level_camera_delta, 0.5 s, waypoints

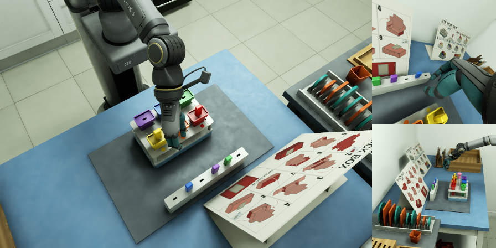R -2 576 286, 25 97 -6, -25 1 -97, 11, tips 13 23 103, 13 55 104, 5 36 62. Base. Camera 785, 1 87 50, 100 -2 0

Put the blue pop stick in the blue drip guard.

R520559424487577481506t499496501i499504501m500500501
